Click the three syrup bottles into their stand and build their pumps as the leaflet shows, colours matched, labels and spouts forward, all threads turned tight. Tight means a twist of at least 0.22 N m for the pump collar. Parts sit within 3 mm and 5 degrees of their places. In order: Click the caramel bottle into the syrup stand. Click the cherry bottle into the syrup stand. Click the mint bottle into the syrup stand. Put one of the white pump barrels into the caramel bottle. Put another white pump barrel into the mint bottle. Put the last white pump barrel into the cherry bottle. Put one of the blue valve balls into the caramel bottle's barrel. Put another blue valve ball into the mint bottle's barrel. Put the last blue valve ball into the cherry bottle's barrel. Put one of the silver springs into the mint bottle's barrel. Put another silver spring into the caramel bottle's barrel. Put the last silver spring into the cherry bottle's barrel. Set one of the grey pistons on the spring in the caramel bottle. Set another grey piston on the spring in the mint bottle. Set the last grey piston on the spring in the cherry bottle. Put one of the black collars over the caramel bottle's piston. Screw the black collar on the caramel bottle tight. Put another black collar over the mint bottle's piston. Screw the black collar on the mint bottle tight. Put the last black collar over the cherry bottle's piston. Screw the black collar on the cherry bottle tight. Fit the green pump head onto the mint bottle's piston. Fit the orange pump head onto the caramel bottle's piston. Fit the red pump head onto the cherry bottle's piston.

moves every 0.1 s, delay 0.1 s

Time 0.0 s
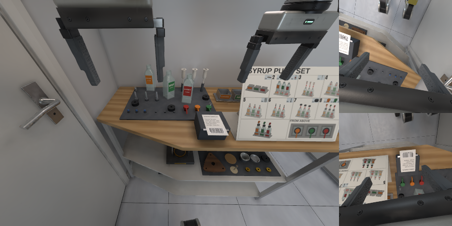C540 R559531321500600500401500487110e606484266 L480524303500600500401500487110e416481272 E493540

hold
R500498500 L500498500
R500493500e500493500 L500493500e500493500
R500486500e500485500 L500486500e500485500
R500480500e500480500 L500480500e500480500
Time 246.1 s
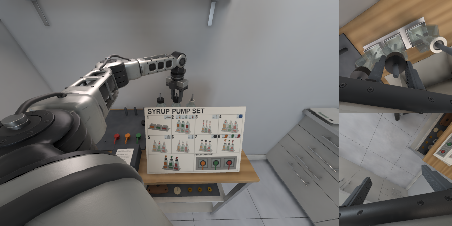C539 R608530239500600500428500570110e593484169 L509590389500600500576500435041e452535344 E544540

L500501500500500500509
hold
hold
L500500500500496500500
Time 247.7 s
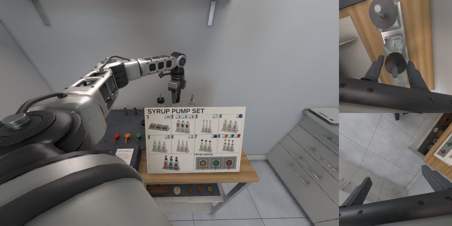C539 R608530239500600500428500570110e593484169 L509590390500600501536499593050e452535344 E544540

L500500500499447500500
L500500500500447500500e500499500
L500500500500448500500
L500500500500448500500
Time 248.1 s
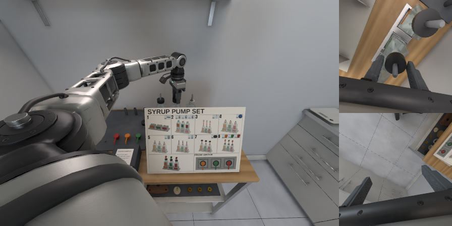C539 R608531239500600500428500570110e593484169 L509591390500600500449500586050e453536344 E544540

L500500500500447500500e501499501
L500500500500447500500
L500499500500447499500
L500500500500447499500
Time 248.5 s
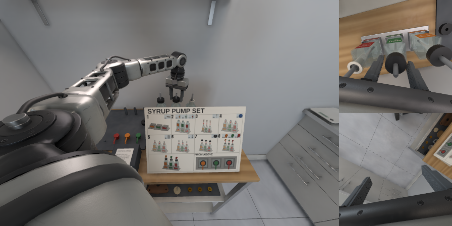C539 R608530239500600500428500570110e593484169 L509590390500600500402500522050e452536344 E544540

L500500500500447500500e500498500
L500500500499447500500
L500499500500448500500
L500500500500448500500
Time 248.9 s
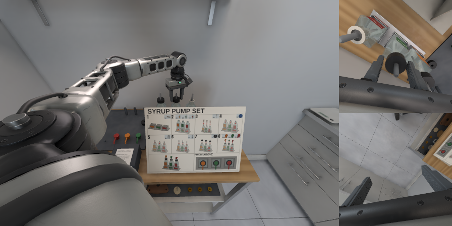C539 R608530239500600500428500570110e593484169 L509590390500600500417500444050e453536344 E544540

L500500500500447500500
L500501500500455500500
L500500500500469499500e498496500
L500500500500482499500
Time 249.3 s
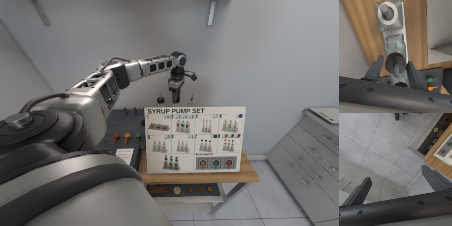C539 R608530239500600500428500570110e593484169 L509590389500600500469500405050e452536344 E544540

L500499500500493500500
hold
L500500500
L500500500500500500488
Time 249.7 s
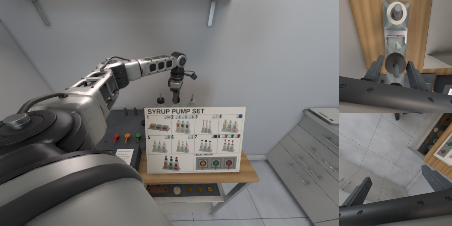C539 R608531239500600500428500570110e593484169 L509590389500600500475500403050e452536344 E544540

hold
hold
hold
L500501500500505500500
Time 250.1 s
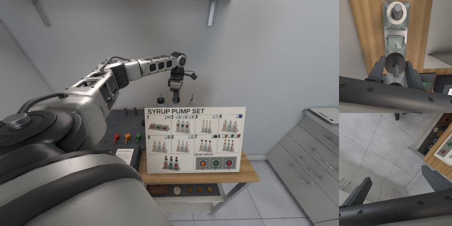C539 R608530239500600500428500570110e593484169 L509590389500600500475500403042e453536344 E544540

L500503500500512500494
L500504500500525500500
L500504500500541500500
L500504500500550500500
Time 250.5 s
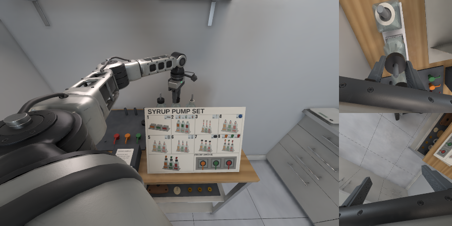C539 R608530239500600500428500570110e593484170 L509590390500600500440500420042e453536344 E544540

L500504500500553500500
L500504501500554500500
L500504501500553500500e500498500
L500504501501553500500
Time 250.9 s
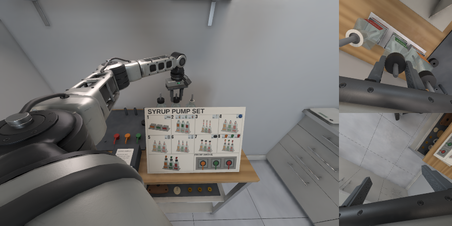C539 R608530239500600500428500570110e593484170 L509590390500600500401500487042e453536345 E544540

L500504501501554500500
L500504501500554500500
L500504501500553501500
L501504500500553501500e501498500
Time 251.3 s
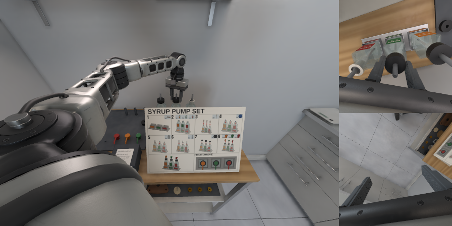C539 R608531239500600500428500570110e593484170 L509590390500600500423500563042e453536344 E544540

L500504500500553500500
L500504501500554500500
L500504501500554500500
L500504500501553500500
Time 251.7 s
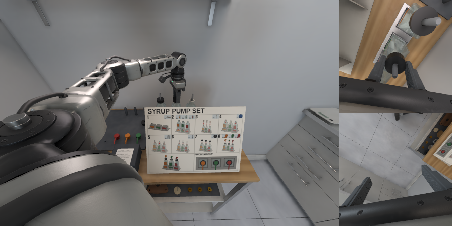C539 R608530239500600500428500570110e593484170 L509590390500600500493500600042e453536345 E544540

L500504500501553500500e500499501
L501504500500554500500e499498499
L501504500500554500500e502499501
L501504500501554500500
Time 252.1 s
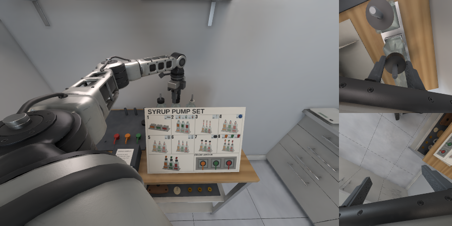C539 R608531239500600500428500570110e593484170 L509591390500600500567500574042e453535344 E544540

L500504500501553500500
L500504500500553500500
L500504500500554500500
L500504500500554500500
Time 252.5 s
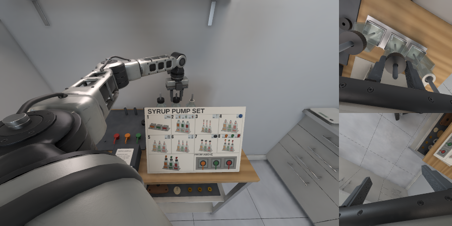C539 R608530239500600500428500570110e593484170 L509591390500600500600500502042e452536344 E544540

L500504500500553500500e500499500
L500503500500546501500e499497499
L500502500500532500500
L500501500500518500500
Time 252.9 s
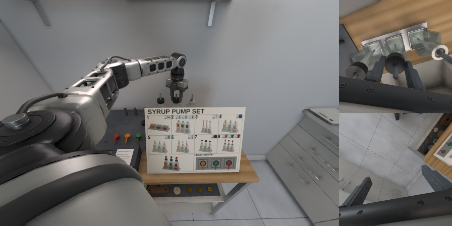C539 R608530239500600500428500570110e593484170 L509591390500600500580500441042e453535344 E544540

hold
L500501500500502500500
hold
hold
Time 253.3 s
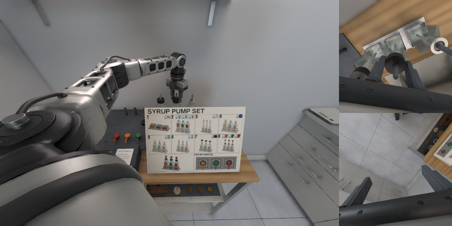C539 R608530239500600500428500570110e593484169 L509591390500600500576500435042e453535344 E544540

L500501500500500500510
L500501500500500500508
hold
hold
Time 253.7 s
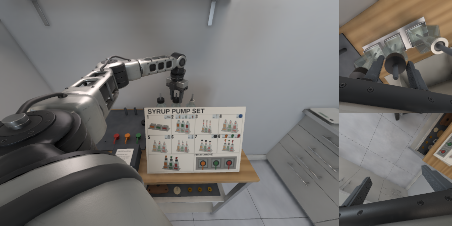C539 R608530239500600500428500570110e593484169 L509591389500600500576500435050e452535344 E544540

L500500500500496500500
L500500500500488500500
L500500500500475500500
L500500500500460500500
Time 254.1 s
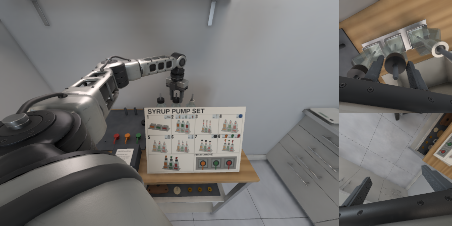C539 R608530239500600500428500570110e593484169 L509591389500600500584500447050e452535344 E544540

L500500500500451500500
L500500500500448500500e501498501
L500500500500447500500
L500500500500447500500
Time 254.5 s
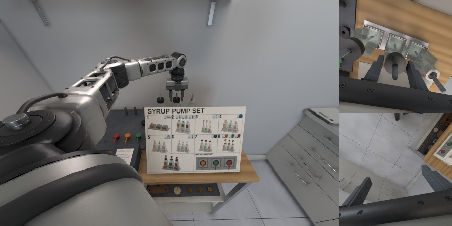C539 R608530239500600500428500570110e593484169 L509591390500600500596500528050e452535344 E544540

L500500500500447500500
L500500500500447500500e500498500
L500500500500447500500
L500500500500447500500
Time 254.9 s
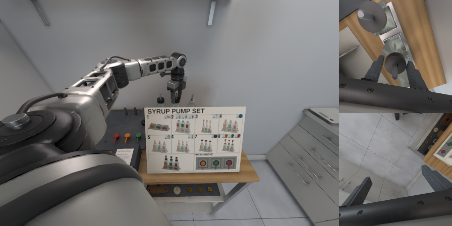C539 R608530239500600500428500570110e593484169 L509591390500600501545499589050e452535344 E544540

L500500500499447500500
L500500500499448500500
L500500500500448500500e500499500
L500500500500447500500
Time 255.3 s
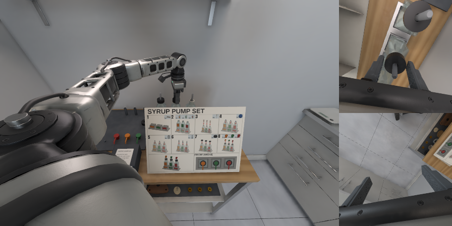C539 R608530239500600500428500570110e593484169 L509591390500600500467500594050e453536344 E544540

L500499500500447499500
L500500500500447500500
L500500500500447500500e501498501
L500500500500447500500
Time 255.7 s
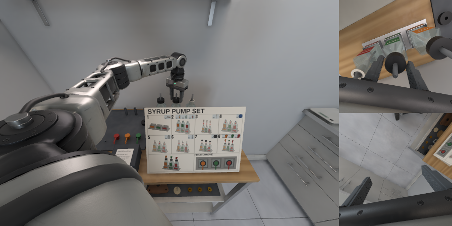C539 R608530239500600500428500570110e593484169 L509591390500600500409500541050e453536344 E544540

L500500500500448500500
L500500500500448500500
L500500500500447500500e500498500
L500500500500447500500
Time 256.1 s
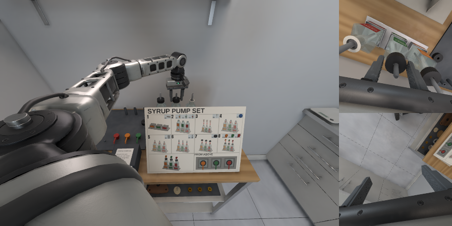C539 R608530239500600500428500570110e593484169 L509591390500600500408500462050e453536344 E544540

L500500500500447499500
L500501499500447499500
L500500500500455500500
L500499500500469500500
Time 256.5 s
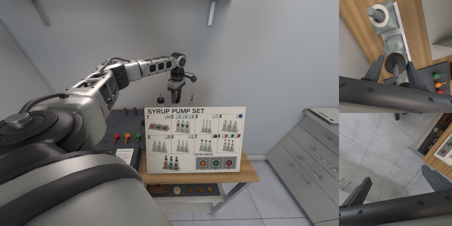C539 R608530239500600500428500570110e593484169 L509591389500600500453500411050e452536344 E544540

L500500500500483500500
L499500500500493500500
hold
L500500500
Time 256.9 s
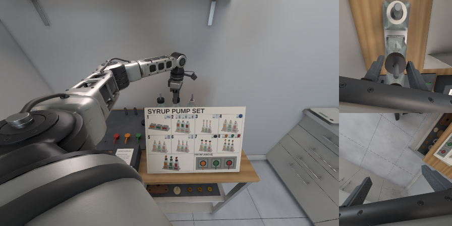C539 R608530239500600500428500570110e593484169 L509591389500600500475500403050e452537344 E544540

L500500500500501500489
hold
hold
L500500500500500500494
L500501500500504500500
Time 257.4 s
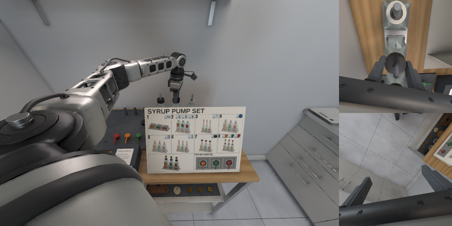C539 R608530239500600500428500570110e593484169 L509591389500600500474500403042e452537344 E544540

L500503500500512500500
L500504500500525500500e501496501
L500504500500540500500
L500504500500550500500
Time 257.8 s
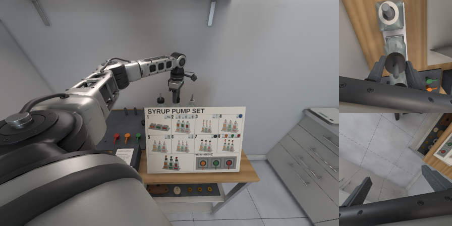C539 R608530239500600500428500570110e593484170 L509591390500600500449500414042e452536344 E544540

L500504500500553501500
L500504500500554500500
L500504500500554500500
L500504500500553501500e499499499
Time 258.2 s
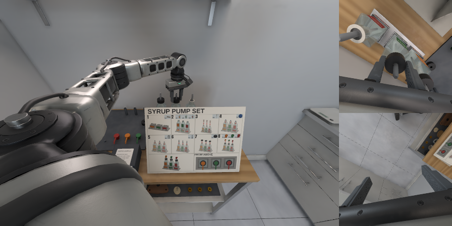C539 R608530239500600500428500570110e593484170 L509591390500600500403500478042e453536344 E544540

L500504500500553500500e501498501
L500504500500554500500e501499501
L500504500500554501500
L500504500500553500500
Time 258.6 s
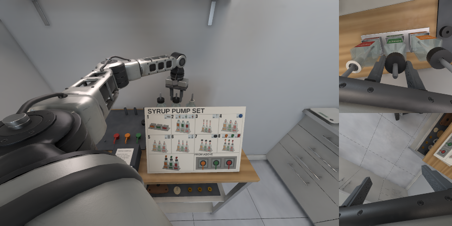C539 R608530239500600500428500570110e593484170 L509591390500600500411500546042e452535345 E544540

L500504500500553500500
L500504500501554501500
L500504500501554501500e500500500
L500504500500553500500e500499500
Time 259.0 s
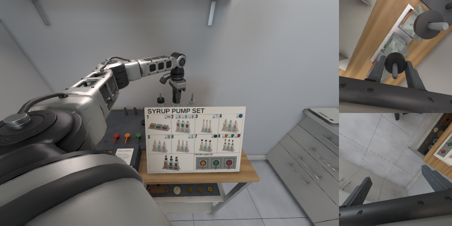C539 R608530239500600500428500570110e593484170 L509591390500600500473500596042e452536344 E544540

L500504500500553500500e501498501
L500504500500554500500
L500504500500554500500
L500504500500553501500
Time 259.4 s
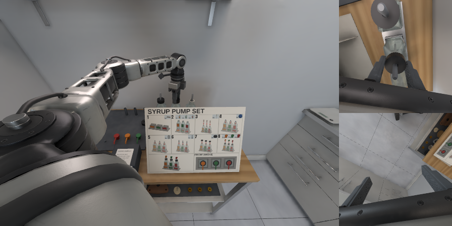C539 R608530239500600500428500570110e593484170 L509591390500600500559500580042e452536344 E544540

L500504500500553500500
L500504500500554500500
L500504500500554500500e501498501
L500504500500553500500e501497501
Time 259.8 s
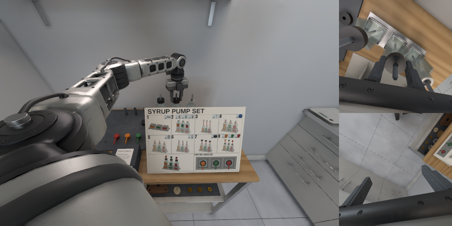C539 R608530239500600500428500570110e593484170 L509591390500600500597500522042e453536344 E544540

L500504500501553500500
L500503500500546500500
L500502500500532500500
L500501500500518500500
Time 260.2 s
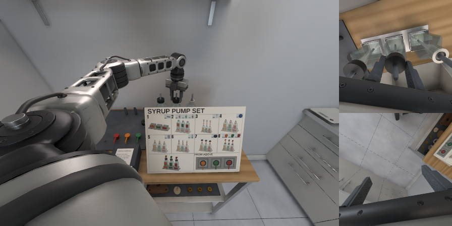C539 R608530239500600500428500570110e593484170 L509591390500600500583500444042e452535344 E544540

L500501500500508500500
hold
hold
L500501500500500500510
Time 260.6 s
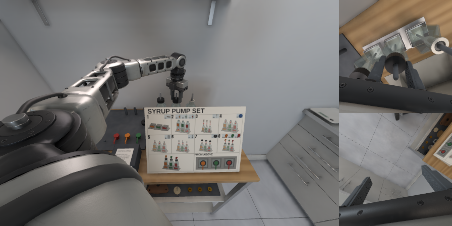C539 R608530239500600500428500570110e593484169 L509591390501600500576500435042e452535344 E544540

L500501500500500500508
hold
hold
L500500500500499500500
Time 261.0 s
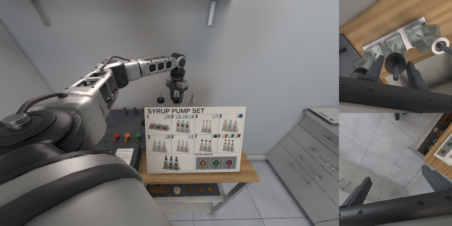C539 R608530239500600500428500570110e593484169 L509591389500600500576500435050e452535344 E544540

L500500500500492500500
L500500500500482500500
L500500500500467500500
L500500500500454500500e500499500
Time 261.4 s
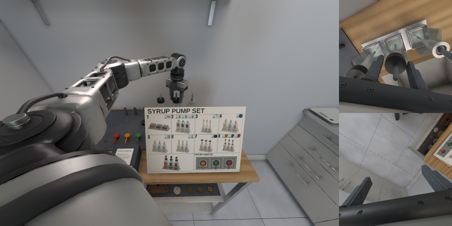C539 R608530239500600500428500570110e593484169 L509591389500600500584500446050e452535344 E544540

L500500500500449500500
L500500500500447500500
L500500500500447500500e500500500
L501500500500447500500
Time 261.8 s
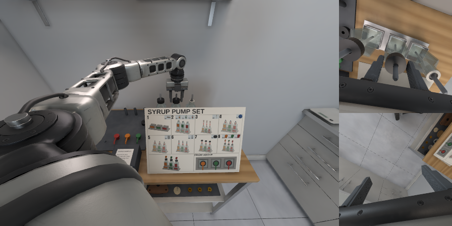C539 R608531239500600500428500570110e593484169 L509592389500600500596500528050e452536344 E544540

L500500500500447500500
L500500500499448500500e501498500
L500499500500448499500
L500499500500447500500
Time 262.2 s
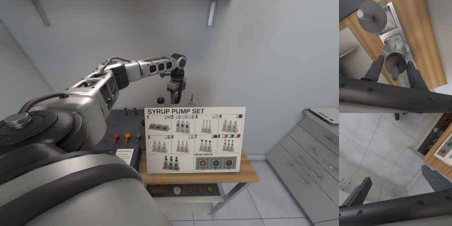C539 R608530239500600500428500570110e593484169 L509592390500600500546500589050e452536344 E544540

L500501500500447500500
L500501500500447500500
L500500500500447500500e500498500
L500499500500447500500
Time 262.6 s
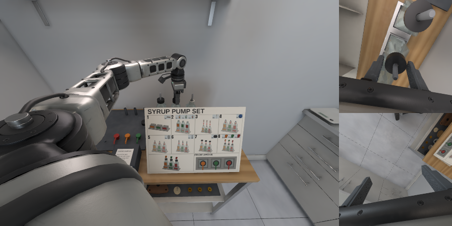C539 R608530239500600500428500570110e593484169 L509592389500600500467500594050e453536344 E544540

L500499500500447499500
L500501500500448499500
L500500500500448500500
L500500500499447500500e501499500
